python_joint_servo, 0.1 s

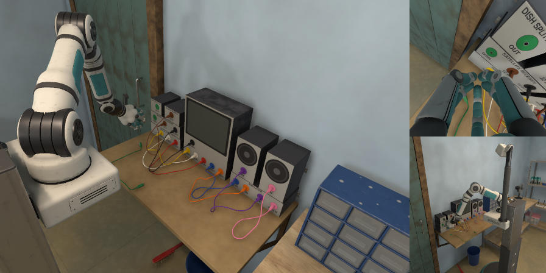R joints -49 55 100 70 -32 75, 582 415 129, 72 7 -69, -12 -97 -23, 15, tips 0 -16 147, 14 -5 147, 9 13 147, -10 12 147, -15 -5 146. Torso joints 894. Base. Camera -96 -623 853, 63 55 -55, 69 -72 7
arm.servo_j([-0.860, 0.960, 1.740, 1.218, -0.563, 1.309])
arm.gripper.move(0.015)
arm.move_thumb(0.000, -0.016, 0.147)
arm.move_index(0.014, -0.005, 0.147)
arm.move_middle(0.009, 0.013, 0.147)
arm.move_ring(-0.010, 0.012, 0.147)
arm.move_little(-0.015, -0.005, 0.146)
torso.move(0.894)
base.move(0.000, 0.000, 0.000)

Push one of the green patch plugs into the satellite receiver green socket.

arm.servo_j([-0.852, 0.919, 1.890, 0.889, -0.569, 1.536])
arm.move_thumb(0.000, -0.015, 0.146)
arm.move_index(0.015, -0.005, 0.147)
arm.move_middle(0.009, 0.012, 0.146)
arm.move_ring(-0.009, 0.012, 0.147)
arm.move_little(-0.016, -0.004, 0.147)
